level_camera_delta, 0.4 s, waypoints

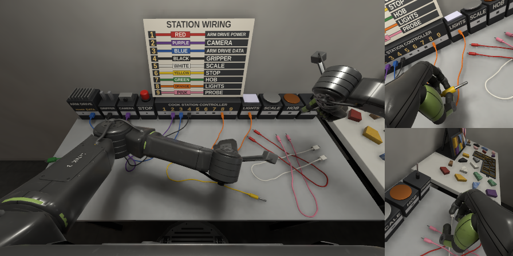R 417 385 378, -3 94 34, 100 0 8, 11, tips 17 28 106, 18 66 108, 6 43 74, -10 40 66, -21 39 59. L 147 502 250, 30 95 -1, -2 0 -100, 0, tips 18 -35 106, 18 -57 108, 7 -44 65, -10 -41 57, -22 -41 52. Base. Head 0 51. Camera 1412, 0 78 62, 100 0 0

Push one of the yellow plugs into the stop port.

R500500500500500500499t499500500i500500500m500500500r500500500l501500500 L415486540499456502501t502484491i503515490m500499498r499498498l500499499
